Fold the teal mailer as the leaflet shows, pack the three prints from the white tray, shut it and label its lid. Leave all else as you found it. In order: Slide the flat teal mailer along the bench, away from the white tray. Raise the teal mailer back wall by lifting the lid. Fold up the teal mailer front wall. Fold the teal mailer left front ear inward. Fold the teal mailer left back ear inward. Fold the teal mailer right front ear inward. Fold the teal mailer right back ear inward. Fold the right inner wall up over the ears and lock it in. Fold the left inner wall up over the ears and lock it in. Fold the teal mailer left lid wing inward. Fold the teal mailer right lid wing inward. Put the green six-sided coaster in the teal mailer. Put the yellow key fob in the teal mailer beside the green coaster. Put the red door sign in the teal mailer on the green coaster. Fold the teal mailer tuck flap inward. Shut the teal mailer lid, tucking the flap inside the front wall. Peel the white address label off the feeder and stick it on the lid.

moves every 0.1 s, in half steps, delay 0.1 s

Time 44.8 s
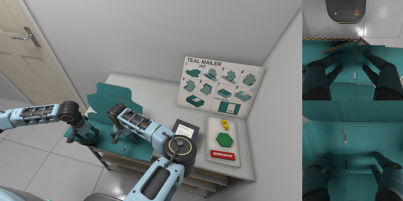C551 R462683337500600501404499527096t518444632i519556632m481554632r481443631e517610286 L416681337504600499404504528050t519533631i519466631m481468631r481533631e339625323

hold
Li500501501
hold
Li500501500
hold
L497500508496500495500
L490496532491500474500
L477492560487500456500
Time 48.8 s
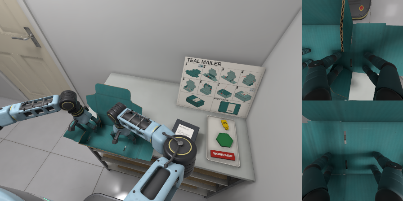C551 R462683337500600501404499527097t518444632i519556632m481554632r481443631e517610285 L416680350512599496405512528049t519533631i519467631m481467631r481533631e337623323

L526502516
L514500508503500507500
hold
hold
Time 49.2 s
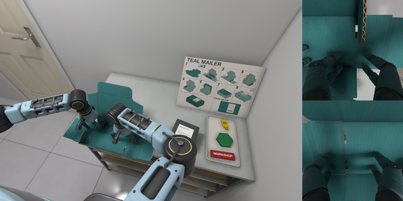C551 R462683337500600501404500527096t518444632i519556632m481554632r481443631e517610286 L420681352504600498404504528049t519533631i519467631m481467631r481533631e347623326

hold
L501500498500500497500t500505501i500495500m500494501r500505500
L502500494499500494500t500506501i500494500m500492501r500506500
L504500491499500492500t500510500i500490500m500487500r500510500
L505500489497500490500t500505500i500495500m500490500r500505500
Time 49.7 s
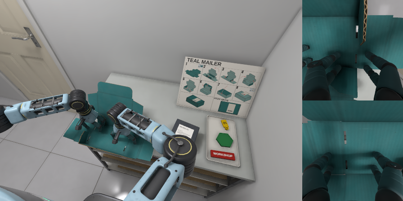C551 R462683337500600501404499527096t518444632i519556632m481554632r481443631e517610286 L420681352505600498404506528058t519537632i519463631m481462631r481537631e346623326

R502514497 L505500489497500490500t500510500i500489500m500484499r500511500
R502510497 L506500487t500506500i500493500m500489499r500507500
R502498497 L504500491500500500500t500512500i500488500m500484498r500512500
R502486497t500502500i500496500m500498500r500503500 L503500492501500508500t500507500i500492500m500496500r500508500
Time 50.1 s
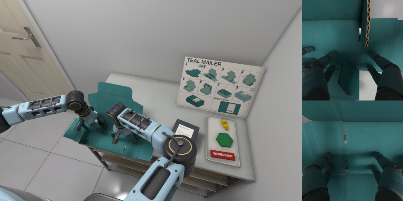C551 R463683337500600501404500527096t518444632i519557632m481555632r481443632e517610285 L421681350510599497405510528077t519547632i519454632m481447631r481546632e344624325

R506472495t500507501i500488501m500490501r500511501 L503502495504500515500t500509499i500490499m500496500r500510499
R514464490t500515501i500476501m500476500r500523501 L503504495504500518500
R529466484500500503500t500524500i500462497m500461496r500537498e529478479 L502510494505500513500m500499501
R543472477503500507500t500499499i500504499m500504499r500496499 L501518496
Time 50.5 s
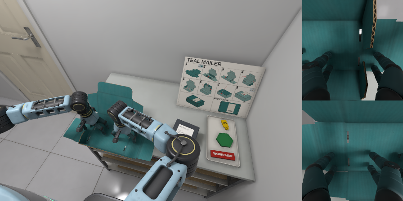C551 R464679336500600500404500527071t518454633i519542633m481541633r481458633e518608285 L422681349502600499404503528097t519557631i519444631m481442630r481556631e347623326

R561482470504500512500i500515498 L500524497
R573486463504502515500t500499499i500509499m500511500r500492499 L498524499i500499500m500501500r500501500
R576492458503502517500t500498499i500508499m500509499r500493499 L498518499
R575494460503500517500t500501499i500501499m500501499r500500499
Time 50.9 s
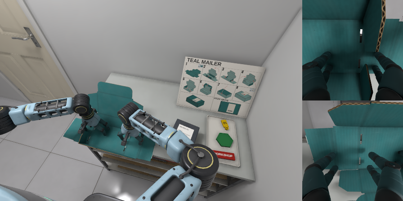C551 R474676331493600503404493527071t518456632i519543632m481543632r481456632e527606276 L422683349500600500404500528099t519558631i519443631m481441631r481558631e349624326

R570496464504500515500 L498516499499500502500r500500501
R566496466504500515500t500503500i500498500m500498500r500502500 Lt499500501
R561498462504500515500t500508500i500489500m500490500r500510500
R553498459502500514500t500505500i500495500m500497500r500504500 Li500498501
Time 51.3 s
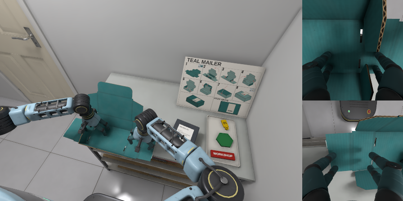C551 R485675325484599505405483527072t518456631i519544631m481544632r481456631e535605262 L422683349500600500404500528099t519558631i519443631m481442631r481558631e349624326

R541500456504502512500t500501500i500499500m500500499r500500499
R527502451504500512500t500508500i500490499m500490499r500511499
R512506445504500512500t500503500i500498500m500497500r500503500 L496518499i500497500
R500508438502500511500t500508499i500488499m500489499r500511499
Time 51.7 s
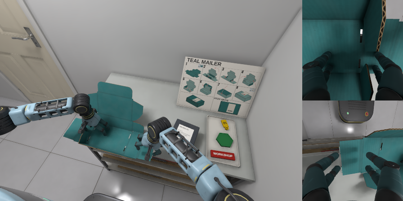C551 R492675318476597508407475527057t518463631i519536631m481537631r481463631e540603250 L422683349500600500404500528099t518558631i519443632m481442631r481558631e349624326

R487508435502500511500t500501500i500499500m500499500r500501500 Lt500499500
R481510433502500511500
R478508438502500511500t500500501i500501500m500500501r500499500 Li500497499
R479508446t500501500m500499500
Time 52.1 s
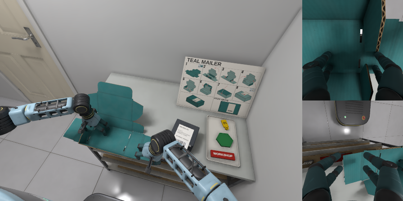C551 R490676307470595510409469526051t518466631i519533631m481534631r481467631e542602239 L422683349500600500404500528099t519558631i519443632m481442631r481558631e349624326

R485504465501500506500m500499500 Li500497499
hold
Li500496500m500501501
hold
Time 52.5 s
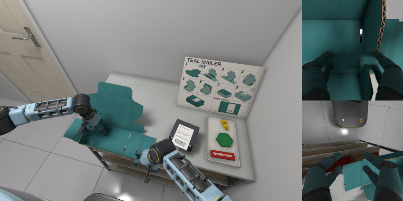C551 R488677301467594510410466526050t518467631i519533631m481533631r481467631e542601233 L422683349500600500404500528099t519558631i519443631m481442631r481558631e349624326

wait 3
R499502504 Li500496499
hold
hold
Li500496499
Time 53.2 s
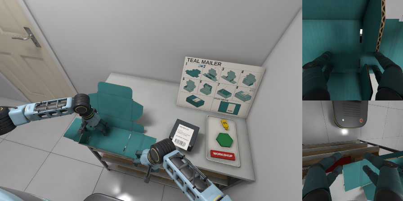C551 R488677301467594510410466526050t518467631i519533631m481533631r481467631e542601233 L422683349500600500404500528099t519558631i519442631m481442631r481558631e349624326

Lm500501500
hold
hold
R489506505498500499500 Li500499500
R479510509
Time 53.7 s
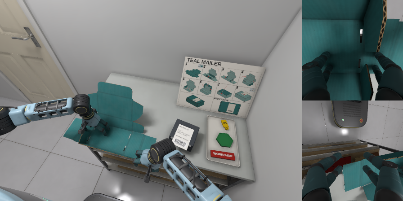C551 R488677301467594510410466526050t518467631i519533631m481533631r481467631e542601233 L422683349500600501404500528102t519558631i519440631m481442631r481558631e349624326

R469512512
R465506512e497504535 Li500500499
R462502512e497502535
R464500516e496504537 Li500501500
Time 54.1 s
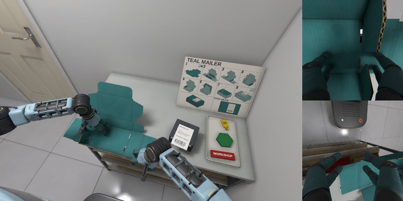C551 R484679303467594509410466527050t518467631i519533631m481533631r481467631e542603237 L422683349500600501404500528102t519558631i519440631m481442631r481558631e349624326

R479500534e494512540
R495500555
R507500563 Li500501501
R508500562 Lr500500499
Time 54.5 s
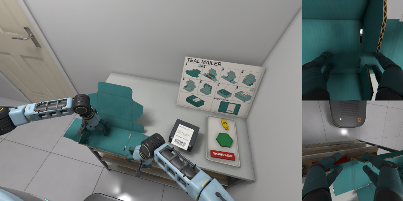C551 R481679307468594509410466526050t518467631i519533631m481533631r481467631e541604244 L422683349500600501404500528101t519558631i519441630m481442631r481558631e349624326

R500500556 Li500502501m500501501
R491500555 Lt500499501
R480500552i500501501
R473500549 Li500502501r500500501
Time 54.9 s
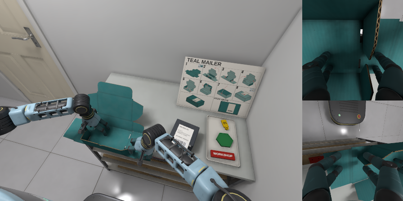C551 R481679317467594509410466526049t518467631i519532631m481533631r481467631e539606251 L422683349500600500404500528101t519558631i519441631m481442631r481558630e349624326

R464500543i500502501 Lm500501501
R457500536i500502500 Li500503501
R453500528499502492500 Li500503500
R451502521494502484500
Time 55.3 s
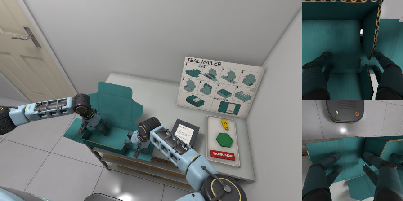C551 R476679324467594509410466526049t518467631i519532632m481533631r481467631e536608259 L422683349500600500404500528101t519559631i519441631m481442631r481558631e349624326

R451504514493500475500i500502500e466496569 Lt500498500
R449506506491500471500e458496573 Lm500501500
R451506497492500467500
R455506490492500467500 Lr500499500
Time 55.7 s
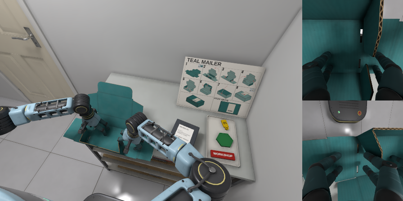C551 R469680327478597506407477528050t518467631i519533631m481533631r481467631e531608270 L422683349500600500404500528100t519558631i519442631m481442631r481558631e349624326

R467504491493500475500
Li500502501
hold
hold
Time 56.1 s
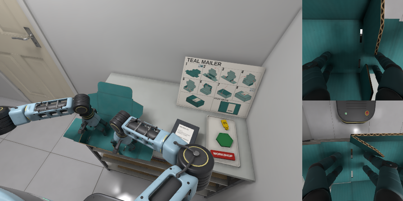C551 R463681326493600502404492528050t518467631i519533631m481533631r481467631e525608278 L422683349500600500404500528100t519558631i519442631m481442631r481558631e350624326

hold
hold
R502500504502500504500 Lm500502501
R518496516507500522500
R541494529511500540500
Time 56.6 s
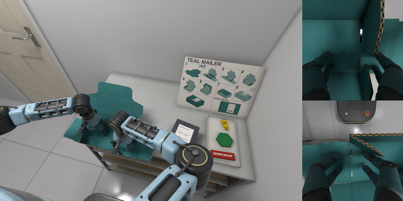C551 R463681326493600502404492528050t518467631i519533631m481533631r481467631e525608278 L422683349500600500404500528100t519558631i519442631m481442631r481558631e349624326

R568490536513500544500
R587490532512500538500 Lt499499501
R600490525i500499500 Li500503501
R607490515i500499500 Lm500502501r500499501
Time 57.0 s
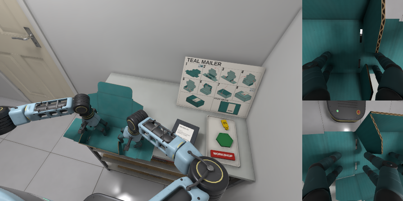C551 R471679330472596508408471527051t518467631i519534631m481533631r481467631e532608268 L422683349500600500404500528100t519558631i519442631m481442631r481558631e349624326

R609490506
R604490505
R588494525 Lt500498501i500502501
R569496551e491496523
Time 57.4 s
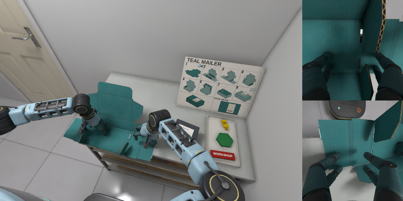C551 R489677332467594509410466527050t518467631i519533631m481533631r481467631e536607259 L422683349500600500404500528100t518558631i519442631m481442631r481558631e349624326

R547498568e480500545
R528500571e475502553
R501504554
R475508536 Lt500498500
